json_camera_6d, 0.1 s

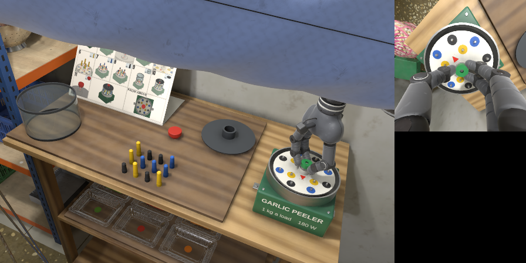R 298 84 879, -7 77 63, -40 -60 69, 17, tips 0 -20 177, 15 20 178, -15 20 177. Camera 752, 7 -78 -63
{"arm": {"position": [0.298, 0.084, 0.879], "rotation": [-0.914, 0.204, -0.351, -0.400, -0.599, 0.694], "gripper": 0.017, "thumb": [0.000, -0.020, 0.177], "index": [0.015, 0.020, 0.178], "middle": [-0.015, 0.020, 0.177]}}

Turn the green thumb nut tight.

{"arm": {"position": [0.296, 0.084, 0.878], "rotation": [-0.998, -0.052, -0.045, -0.002, -0.630, 0.776], "gripper": 0.002, "thumb": [0.000, -0.009, 0.172], "index": [0.015, 0.012, 0.176], "middle": [-0.015, 0.012, 0.175]}}
